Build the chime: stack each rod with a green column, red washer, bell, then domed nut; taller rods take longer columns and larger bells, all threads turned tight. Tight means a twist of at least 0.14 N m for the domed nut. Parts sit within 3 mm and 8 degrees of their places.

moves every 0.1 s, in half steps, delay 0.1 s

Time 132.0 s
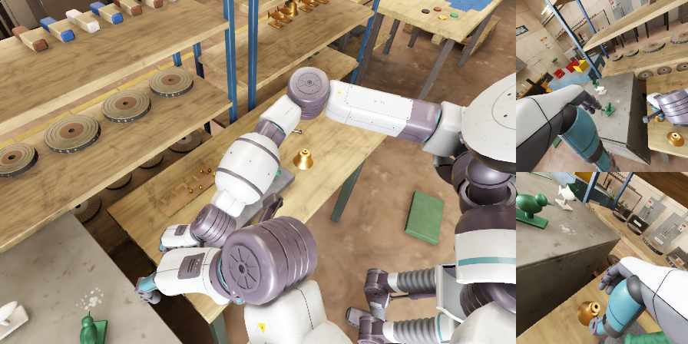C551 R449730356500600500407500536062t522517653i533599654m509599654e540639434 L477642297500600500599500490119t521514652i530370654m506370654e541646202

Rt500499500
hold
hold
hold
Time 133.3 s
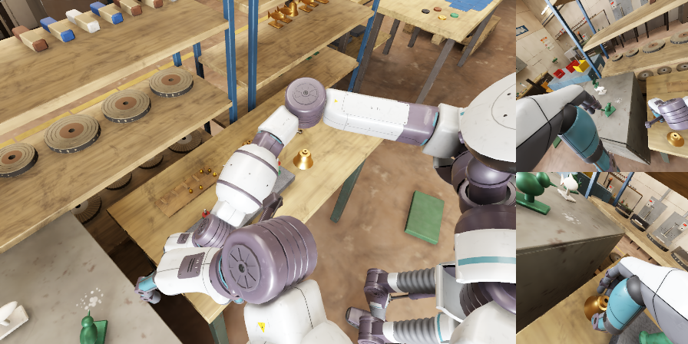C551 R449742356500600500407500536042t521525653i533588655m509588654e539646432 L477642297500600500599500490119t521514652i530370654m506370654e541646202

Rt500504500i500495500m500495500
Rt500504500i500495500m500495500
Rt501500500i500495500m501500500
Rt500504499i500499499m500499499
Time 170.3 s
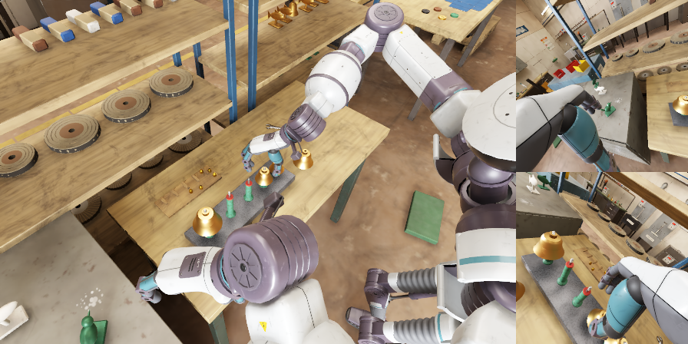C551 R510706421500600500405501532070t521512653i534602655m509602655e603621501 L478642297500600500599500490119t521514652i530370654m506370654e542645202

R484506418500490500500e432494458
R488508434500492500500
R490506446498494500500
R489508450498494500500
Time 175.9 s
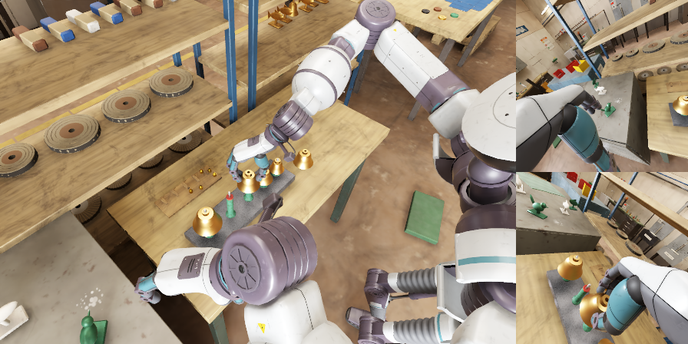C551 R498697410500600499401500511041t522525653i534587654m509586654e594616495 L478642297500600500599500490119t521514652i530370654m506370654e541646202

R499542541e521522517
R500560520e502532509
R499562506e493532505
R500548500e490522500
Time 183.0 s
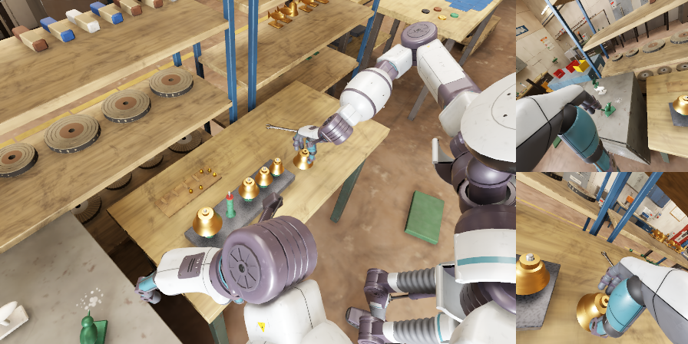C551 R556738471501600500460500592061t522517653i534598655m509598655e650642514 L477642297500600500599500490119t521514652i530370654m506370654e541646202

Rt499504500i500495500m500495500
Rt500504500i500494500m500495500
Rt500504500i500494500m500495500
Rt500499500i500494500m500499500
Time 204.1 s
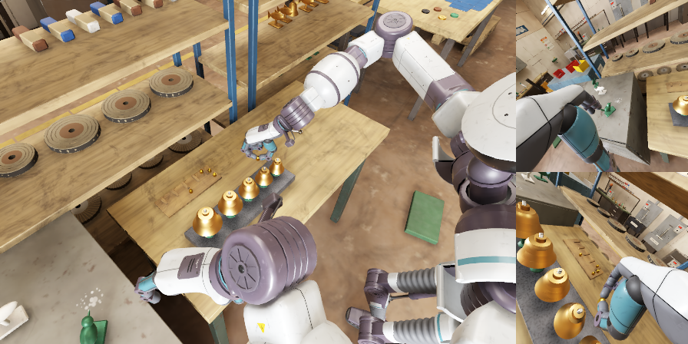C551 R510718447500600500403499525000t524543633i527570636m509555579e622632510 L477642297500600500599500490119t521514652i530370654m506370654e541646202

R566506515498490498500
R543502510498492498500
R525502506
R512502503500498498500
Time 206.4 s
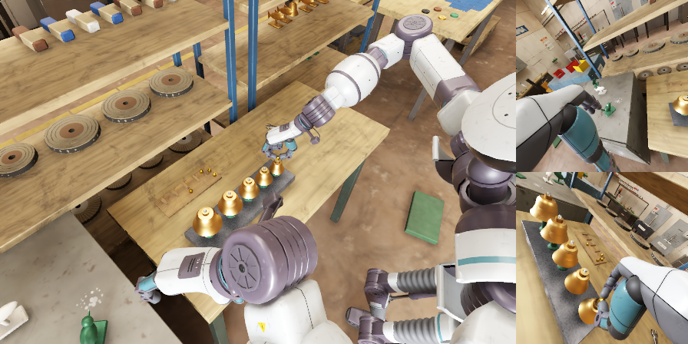C551 R526722450501600500401501516000t524543633i527570636m509555579e640636513 L477642297500600500599500490119t521514652i530370654m506370654e541646202

hold
R502500500500504500500
R502500498500512500500
R502500498500526500500
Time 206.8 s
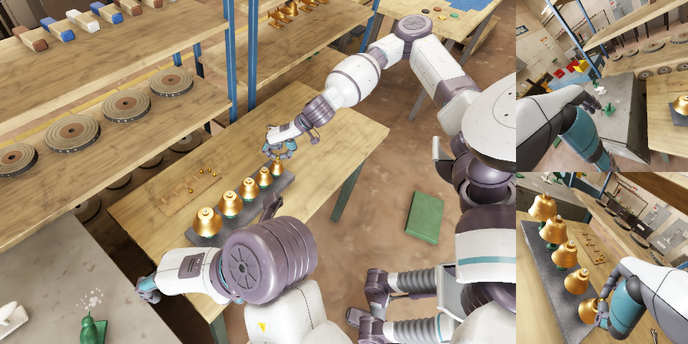C551 R526722450501600500402501519000t524543633i527570636m509556579e640636513 L477642297500600500599500490119t521514652i530370654m506370654e541646202

R502502498500546502500
R502502498500568500500e435498489
R502502498500590500500
R503502497500604500500e380496469
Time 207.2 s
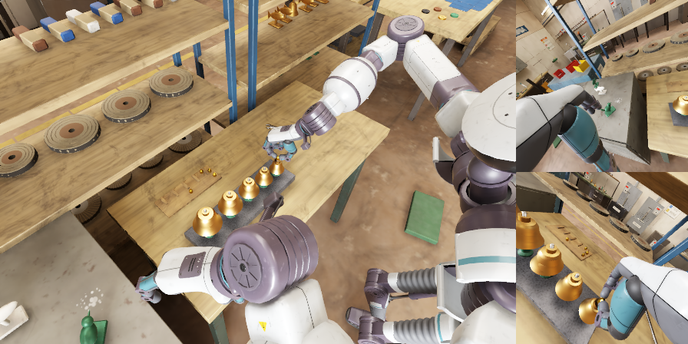C551 R526722450501600499416501554000t524543633i527570636m509556579e633636512 L478642297500600500599500490119t521514652i530370654m506370654e541646202

R501502496502608498500
R501502496502610498500e373502455
R501504494503610497500e380492450
R499504494503610497500e385448439
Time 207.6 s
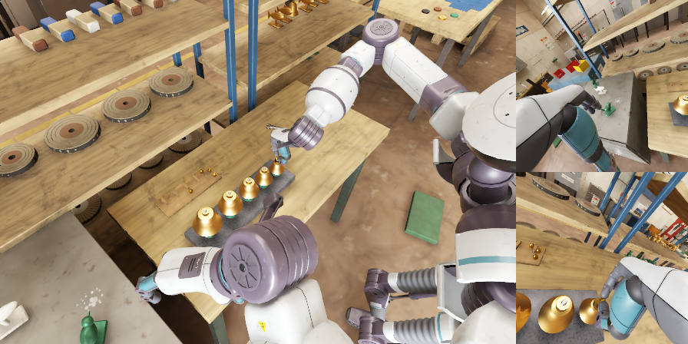C551 R527722449499600498479502598000t523543633i527570636m509556579e609636506 L478642297500600500599500490119t521514652i530370654m506370654e541646202

R499504494503610497500e396424434
R499504496503610497500e419438443
R499504496501610496500
R497502497501610496500e466516480
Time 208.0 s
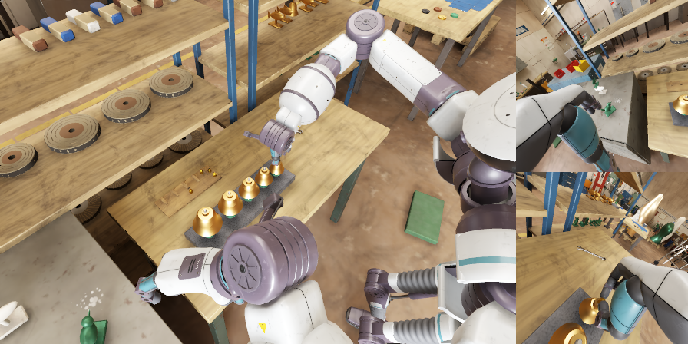C551 R527722448499600499556501583000t523543633i527570636m509556579e590625495 L478642296500600500599500490119t521514652i530370654m506370654e541646202

R497504497501610496500
R497504497500610498500e496524501
R496504499498610498500
R496504499498610500500e530522523
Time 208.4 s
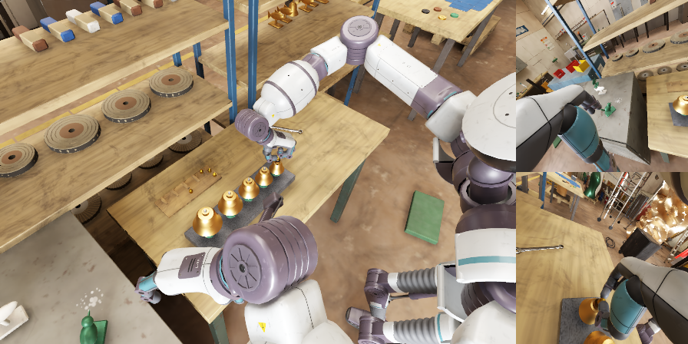C551 R527722447500600501598500518000t523543633i527570636m509556579e586629493 L477642297500600500599500490119t521514652i530370654m506370654e541646202

R496504501498610500500
R496504501498610500500
R495504503498610500500
R497504503498610500500
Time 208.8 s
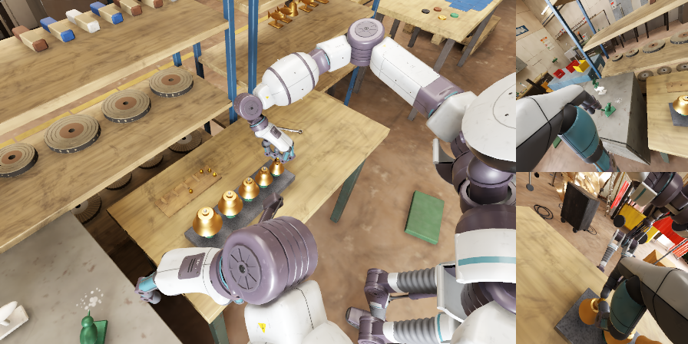C551 R526722447500600501582500442000t523543633i527570636m509556579e594633498 L477642297500600500599500490119t521514652i530370654m506370654e541646202

R497504503498610502500
R499504504498610502500
R499504506498610502500e608500539
R501504506498608502500t502507498
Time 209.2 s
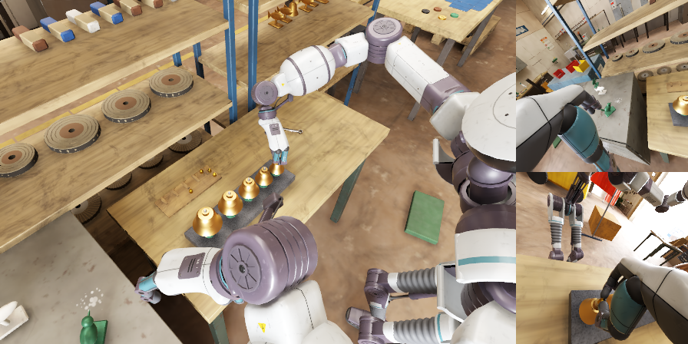C551 R525722448501600501516501401000t523543633i527570636m509556579e612636507 L478642297500600500599500490119t521514652i530370654m506370654e541646202

R501504504500600502500
R501504504497592503500
R503502503497574503500e567484513
R503502503497554503500
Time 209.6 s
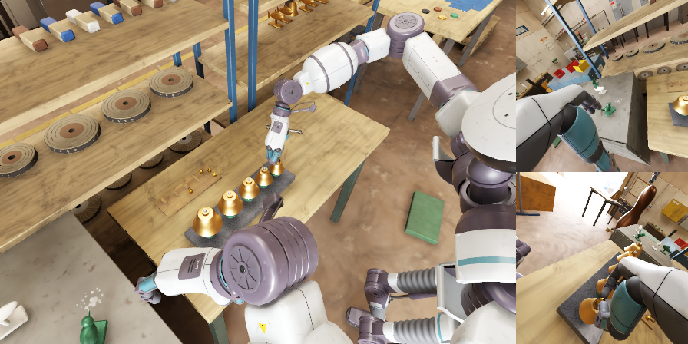C551 R524722449501600500449501414000t523542633i527570636m509556579e631634512 L478642297500600500599500490119t521514652i530370654m506370654e541646202

R502504500498530502500
hold
hold
R500500500
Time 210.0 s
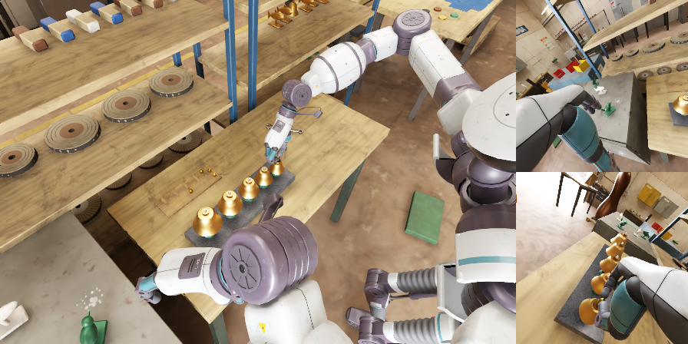C551 R524722449500600499434500425000t523543633i527570636m509556579e637631513 L477642297500600500599500490119t521514652i530370654m506370654e541646202

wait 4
R500500500
hold
hold
hold
R502502500500498500500t501505498i501493496
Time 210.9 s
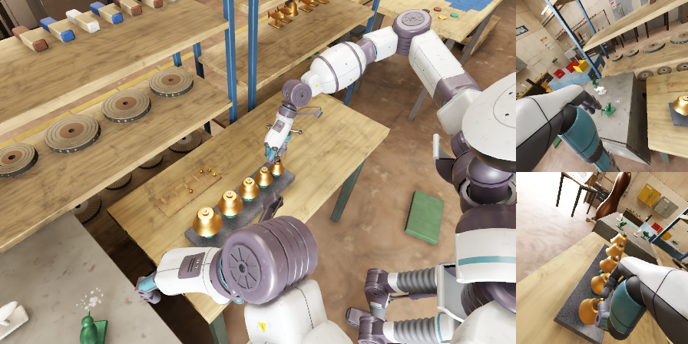C551 R524722449500600499434499425000t524542634i527570636m509556579e637631513 L477642297500600500599500490119t521514652i530370654m506370654e541646202

R504504499t500501499i500498499
R504504499502496500500t500499500i500501500
R504504499500490500500
R504504499500474500500t500498501i500501500
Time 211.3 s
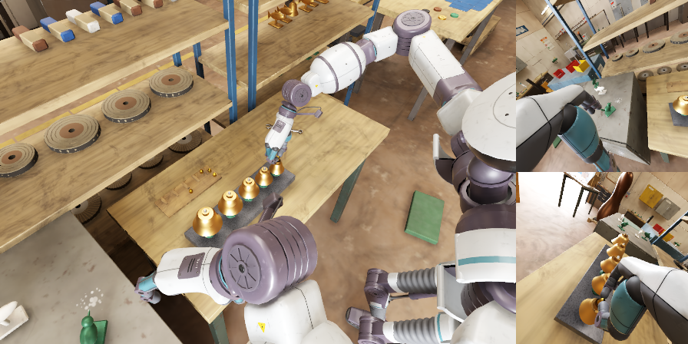C551 R525722449500600500436500423001t523542633i527571636m509556579e637632513 L477642297500600500599500490119t521514652i530370654m506370654e541646202

R502502498500456500500t500498500i500501500
R500502500500432500500t500496500i499504500
R500502500500414498500t501493500i499510499m500499505
R498500500500402498500t501495500i499510499m500500507e405506477
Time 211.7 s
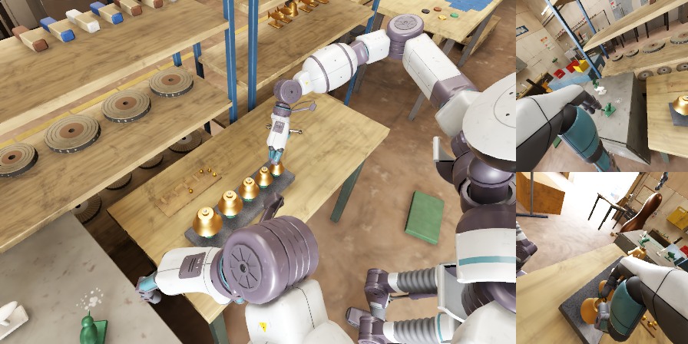C551 R525722449499600500470500405006t523539633i527574636m509556579e631635512 L478642297500600500599500490119t521514652i530370654m506370654e541646202

R498500498500394498500t500498500i499506499m500500507 Le500500500
R498498498500390498500t500501500i500501500m500500507e389500463
R500504498501390496500i500498500m500499506
R496494499502390498500m500499505e399488455
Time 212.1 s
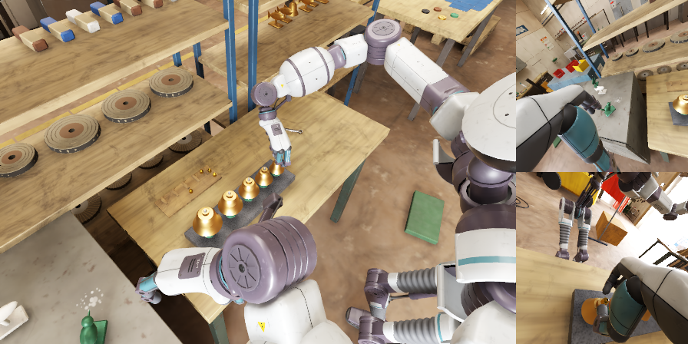C551 R526723448499600499545500410012t524536633i526582635m509555588e612637507 L477642297500600500599500490119t521514652i530370654m506370654e541646202

R500502498503388497500
R500500498504388499500m500500502e420484455
R500498498504388499500
R502498500504390499500e445478463
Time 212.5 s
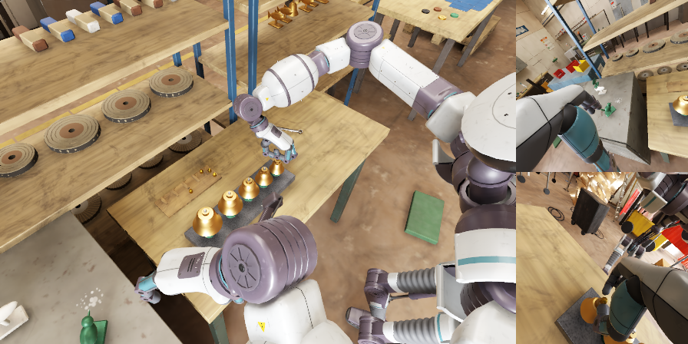C551 R526723448499600498596500471010t524536633i526580635m509554593e594635498 L477642297500600500599500490119t521514652i530370654m506370654e541646202

R500498500504390499500e456456466
R500498500504388501500e466442468
R502498502504388501500e486446480
R502498502504390501500
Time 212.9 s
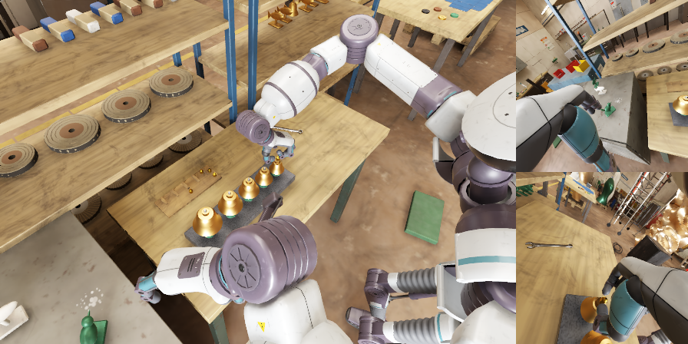C551 R526723448500600498587501549010t524536633i526580635m509554593e586628492 L477642297500600500599500490119t521514652i530370654m506370654e541646202

R502498502503390503500
R502500502502388502500e535468516
R500498502502388502500e555480531
R498498502501390504500
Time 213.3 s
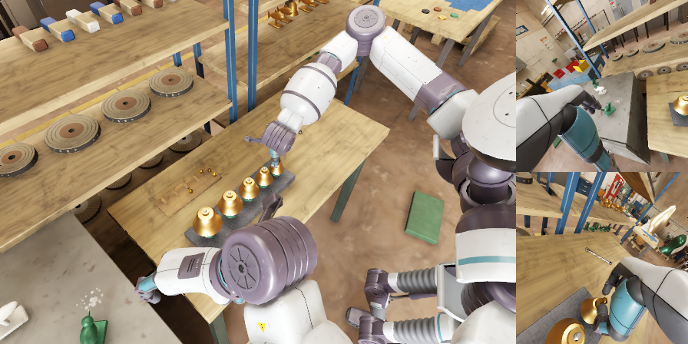C551 R526723448502600499524501597010t524536633i526580635m509554593e589621493 L477642297500600500599500490119t521514652i530370654m506370654e542646202

R500500502499390504500
R500496502499388504500e609492551
R502498502499388504500
R500498500497390503500e629506547
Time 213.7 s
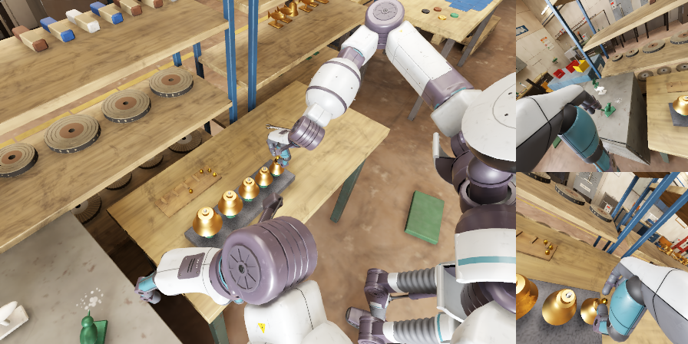C551 R526723449502600500447501585010t524536633i526580635m509554593e606620502 L477642297500600500599500490119t521514652i530370654m506370654e541646202

R500498500497392503500
R498496500497406503500e617530537
R500498500495424503500e594554527
R498498502495452503500e569550522
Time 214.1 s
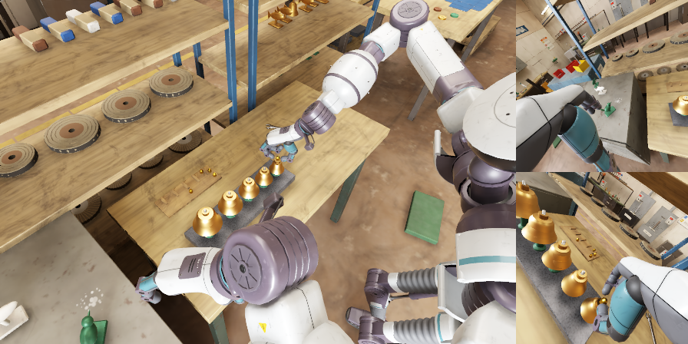C551 R526723449502600501404501528010t524536633i526580635m509554593e630622510 L478642297500600500599500490119t521514652i530370654m506370654e542645202

R498498502497480503500
R500498500497496503500
hold
Rt500499500
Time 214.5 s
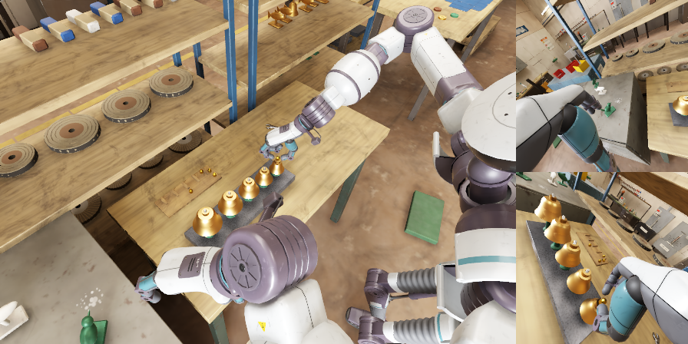C551 R526722449500600500401500514010t524536633i526580635m509554593e638628512 L477642297500600500599500490119t521514652i530370654m506370654e541646202

Rt500503500i500497500
Rt500504500i500495500e502510500
R498500500500502500500 Le500500500
Rt500503500i500495500e502516502
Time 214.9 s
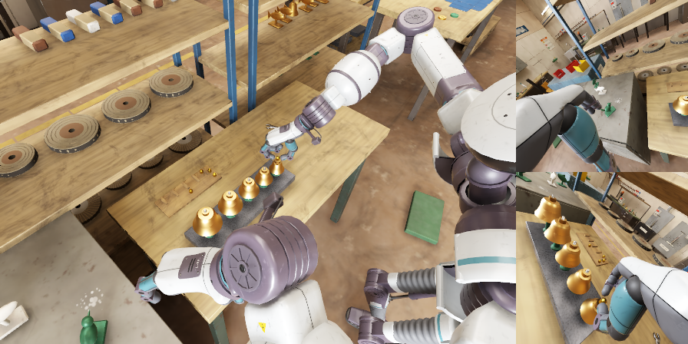C551 R526723449500600500401500514006t524539633i526577635m509554593e638629513 L478642297500600500599500490119t521514652i530370654m506370654e541646202

R496496499500502500500t500502500i500495500
R502504500500504498500t500502500
R500498500500508500500t500498500i500495500
R500500500500514500500i501495500
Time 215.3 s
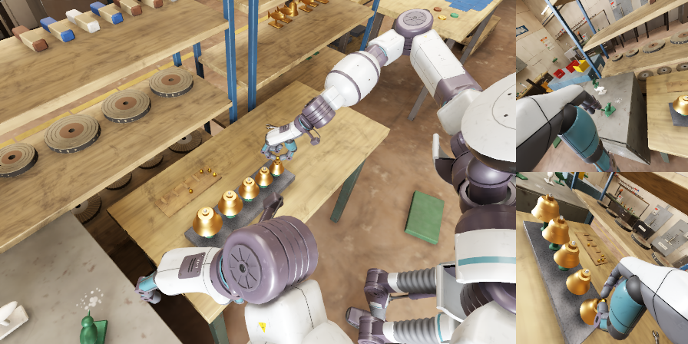C551 R526722449500600500401501517001t524541634i527572635m509554593e638631513 L478642297500600500599500490119t521514652i530370654m506370654e541646202

R500502500500530500500i501495500
R502502500500550500500t500504499i500498499m500500499
R502502500500574500500t501508497i501496496m500500497
R504502501500594498500t501511496i501493495m500499496e397494475
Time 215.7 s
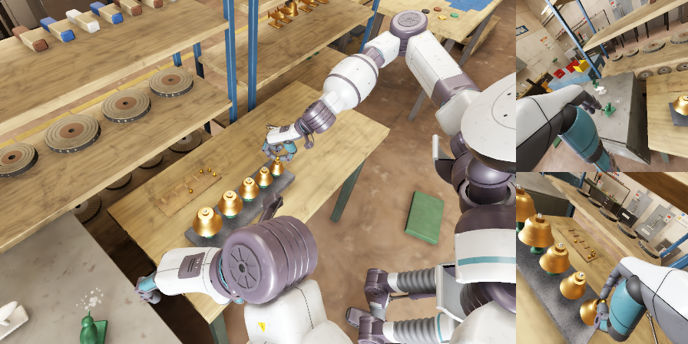C551 R526722449500600499410501543001t524541633i527570636m509554592e634632512 L477642297500600500599500490119t521514652i530370654m506370654e541646202

R502502498502606498500i502492495m500500496
R500502498504610499500i502490495m500500496e368494456
R500504498502610498500m500500496e374490449 Le500502500
R500504498503610497500m500500496
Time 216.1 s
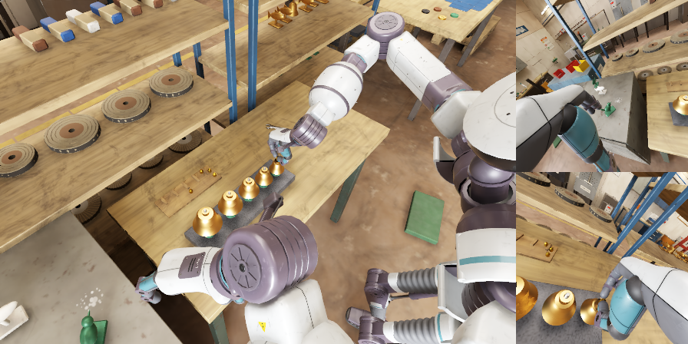C551 R526722449499600498464501593000t524543633i528570636m509554587e612631506 L478642297500600500599500490119t521514652i530370654m506370654e542645202

R502504498503610495500m500500496e399482447
R500504498503610495500e413464448
R500504498503610497500m500500496e427460449
R500504498501610496500e449488464
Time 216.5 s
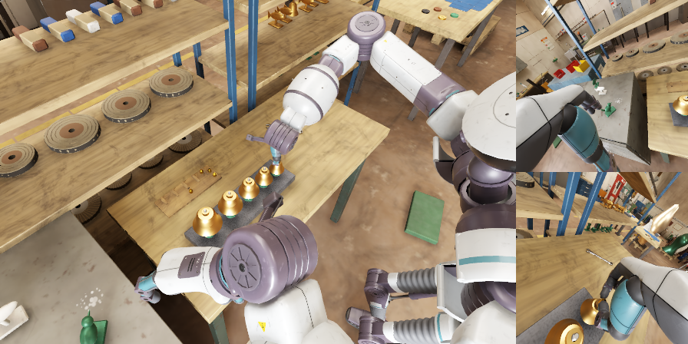C551 R527722448499600499542501591000t524542632i528570636m509554583e592627496 L477642297500600500599500490119t521514652i530370654m506370654e541645202

R500504498501610496500
R500506498500610498500m500501498e488530497
R498506498498608498500
R498506498498608498500e519524517
